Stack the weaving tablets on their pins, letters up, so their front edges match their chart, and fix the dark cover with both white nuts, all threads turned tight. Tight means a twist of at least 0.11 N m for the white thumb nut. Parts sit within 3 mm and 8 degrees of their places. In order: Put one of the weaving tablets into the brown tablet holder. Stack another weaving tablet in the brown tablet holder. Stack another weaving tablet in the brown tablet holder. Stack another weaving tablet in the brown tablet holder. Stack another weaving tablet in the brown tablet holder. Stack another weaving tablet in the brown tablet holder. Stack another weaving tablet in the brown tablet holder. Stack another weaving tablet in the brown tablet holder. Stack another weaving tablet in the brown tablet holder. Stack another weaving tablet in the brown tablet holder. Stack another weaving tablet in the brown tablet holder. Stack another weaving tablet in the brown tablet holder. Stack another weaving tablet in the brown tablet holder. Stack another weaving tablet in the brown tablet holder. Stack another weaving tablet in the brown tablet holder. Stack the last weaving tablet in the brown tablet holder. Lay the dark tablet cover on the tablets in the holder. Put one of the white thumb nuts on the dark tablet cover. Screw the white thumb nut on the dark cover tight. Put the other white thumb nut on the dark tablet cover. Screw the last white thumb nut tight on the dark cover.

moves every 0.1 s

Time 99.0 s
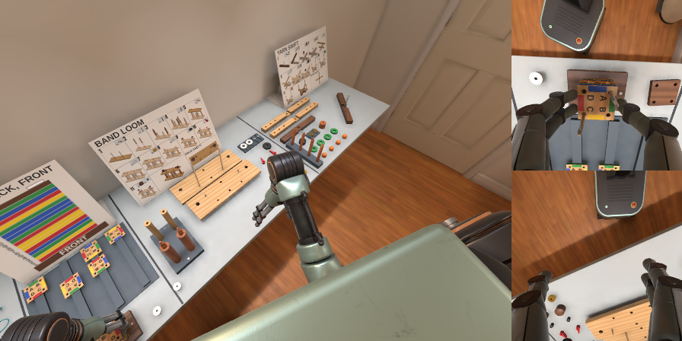C553 R520662328500600500407500463126t500425646i512574647m488574647e545630257 L404681248500600499428500431054t500536646i512465647m488465646e417614170

Lt500505500i500495500m500495500
Lt500505500
hold
L500498500
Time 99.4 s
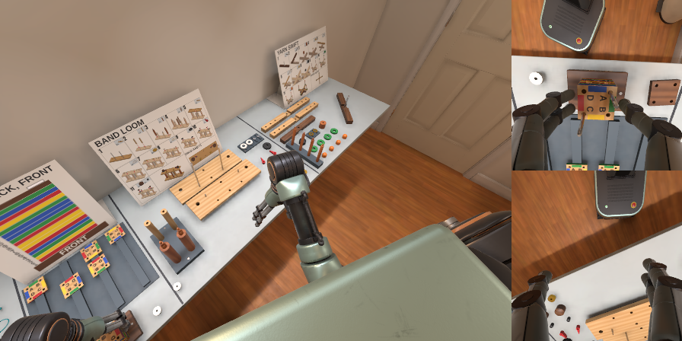C553 R520662328500600500407500463126t500425646i512574647m488574647e545630257 L404681248500600499428500431063t500541646i512461647m488461646e417614170

L494493506m500499500
L486486515
L475485526
L465489534
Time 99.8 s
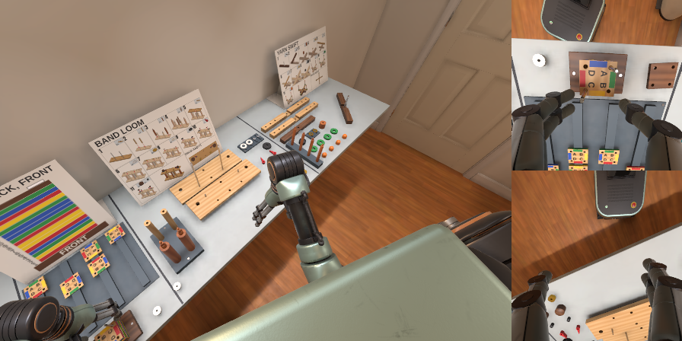C553 R520662328500600500407500463126t500425646i512574647m488574647e545630258 L397677256500600500428500431063t500541646i512461647m488460646e411615176

L458497536
L454503535
L452508531
L451509529
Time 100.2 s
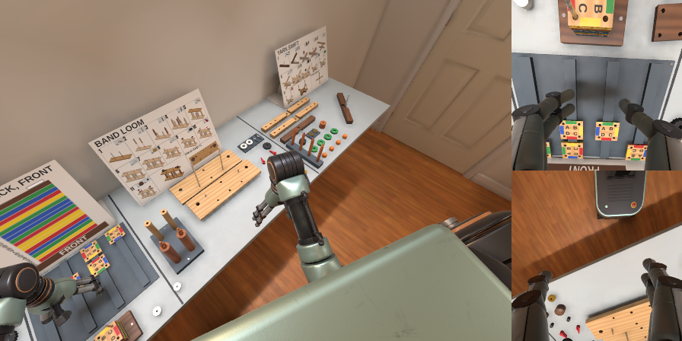C553 R520662328500600500407500463126t500425646i512574647m488574647e545630257 L378678269501600499428500431063t500541646i512461647m488460646e405618193

L451510527
L452510527
L460509522
L470506517501500501500
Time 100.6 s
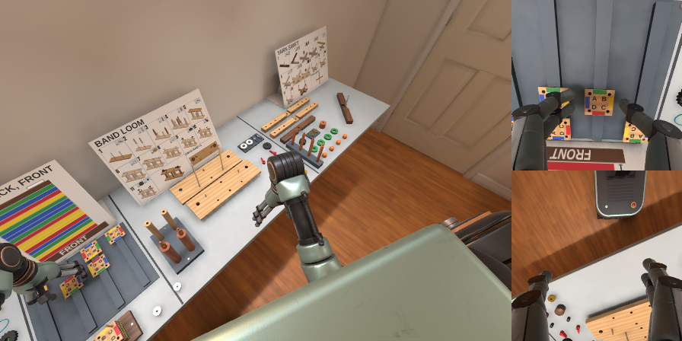C553 R520662327500600500407500463126t500425646i512574647m488574647e546630257 L360683280501600499428500431063t500541646i512461647m488460646e400617210

L484503509
hold
hold
hold
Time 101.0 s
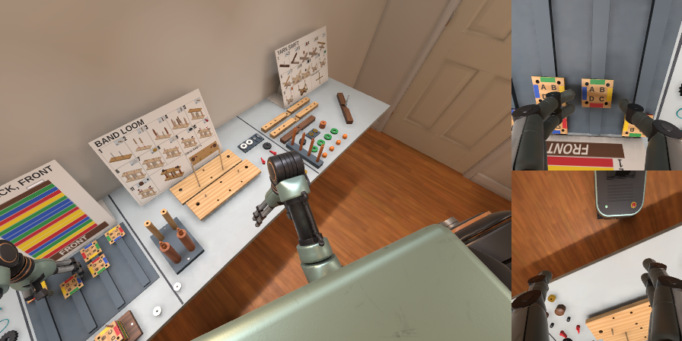C553 R520662327500600500407500463126t500425646i512574647m488574647e545630257 L357683282500600500428500431063t500541646i512461647m488460646e399616214

L501504499
L501510499
L502513498
L502513498
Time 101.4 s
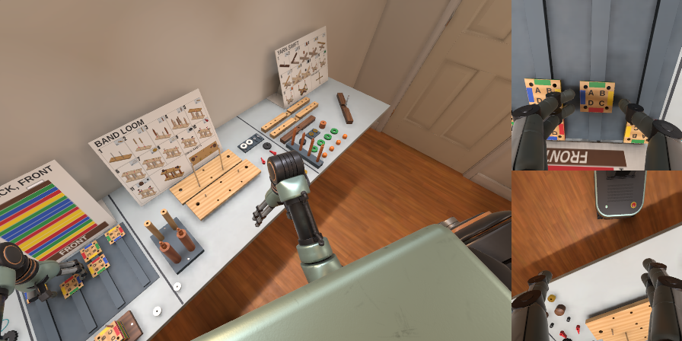C553 R520662327500600500407500463126t500425646i512574647m488574647e545630257 L357688281500600500428500431063t500541646i512461647m488460646e400617215

L502512498
L501509499
hold
hold
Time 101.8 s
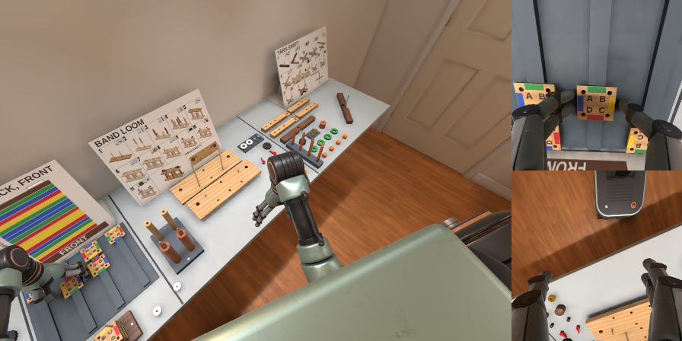C553 R520662327500600500407500463126t500425646i512574647m488574647e545630257 L357691281500600500428500431063t500541646i512461647m488460646e401617216

hold
L501499499t500495500i500505500m500505500
hold
Lt500495500i500505500m500505500
Lt500495500i500505500m500505500
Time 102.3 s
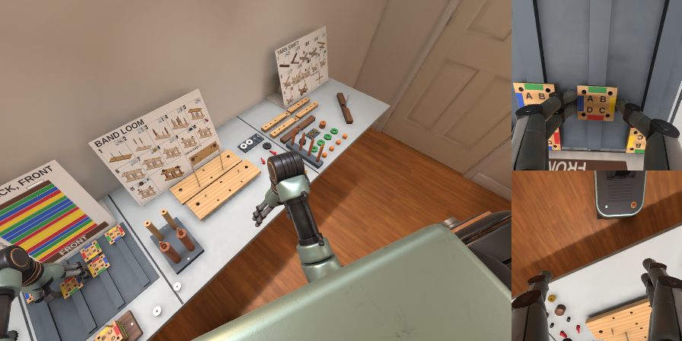C553 R520662327500600500407500463126t500425646i512574647m488574647e545630257 L357691281500600500428500431054t500536646i512465647m488465646e401617216

Lt500495500i500505500m500505500
Lt500499500i500501500m500501500
Lt500496499i500502500m500502500
hold
Lt500494499i500504500m500504500
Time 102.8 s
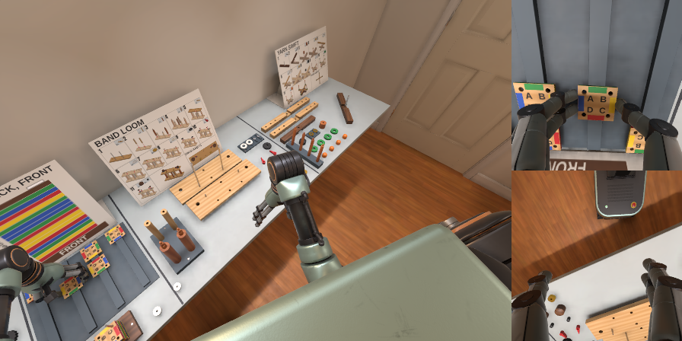C553 R520662327500600500407500463126t500425646i512574647m488574647e545630257 L357691281500600500428500431051t500534646i512466647m488466647e401617216

Lt500495499i500504499
Lm500504499
Li500504499
hold
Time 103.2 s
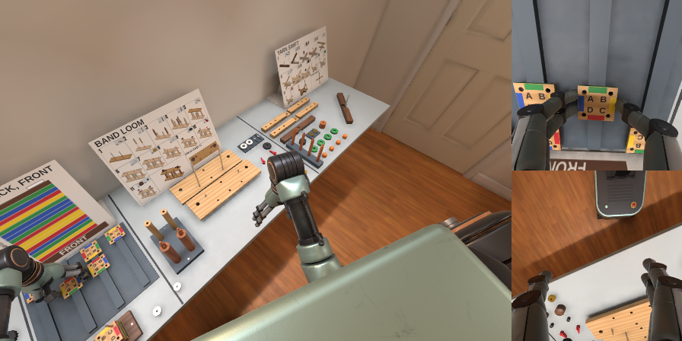C553 R520662327500600500407500463126t500425646i512574647m488574647e545630257 L357691281500600500428500431050t500534645i512467647m488467646e401617216

L503492499
L505481497
L513471491
L526468483500499500500
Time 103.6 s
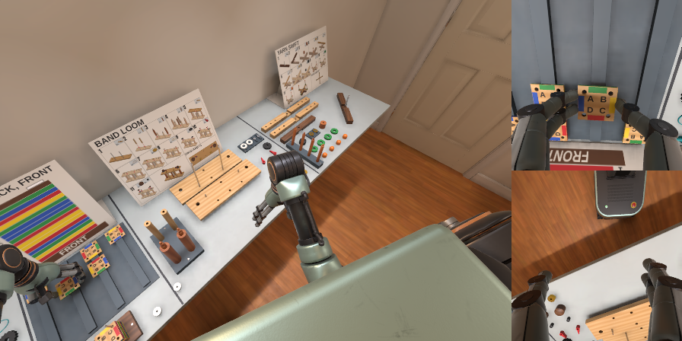C553 R520662327500600500407500463126t500425646i512574647m488574647e546630257 L361683278500600500428500431050t500534645i512467647m488467646e400617211

L537470476
L542473472
L545475471
L544476472
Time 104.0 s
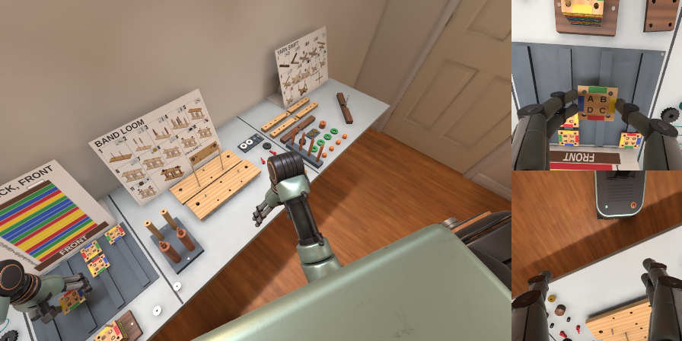C553 R520662328500600500407500463126t500425646i512574647m488574647e545630257 L377673268499600500429500430050t500534645i512467647m488467646e400615194

L544478472
L544480471
L545486468
L543495467
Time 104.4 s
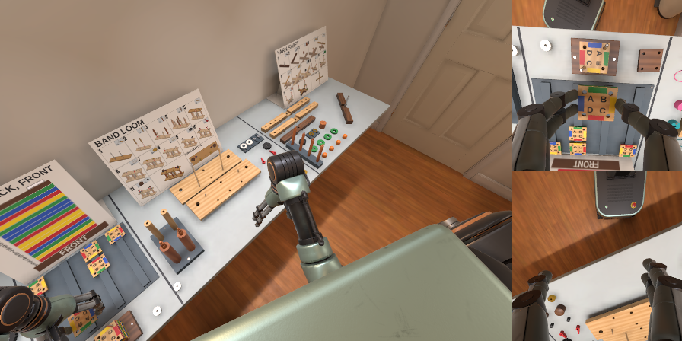C553 R520662328500600500407500463126t500425646i512574647m488574647e545630257 L395666256500600500429500430050t500534645i512467647m488467646e399608178

L538504470500499499500
L527509479
L516508487
L507504495
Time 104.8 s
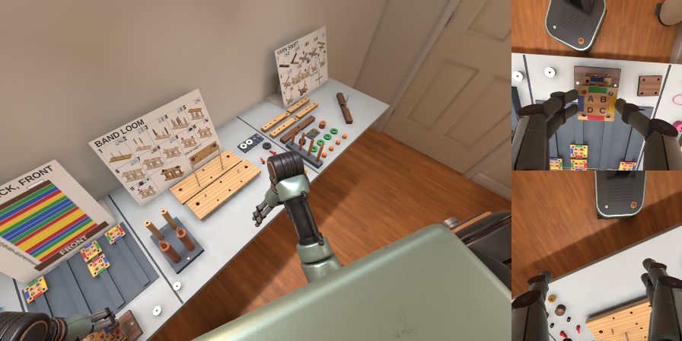C553 R520662328500600500407500463126t500425646i512574647m488574647e545630258 L404669248500600500429500429050t500534645i512467647m488467646e405606169

hold
hold
L501499499
L502501499
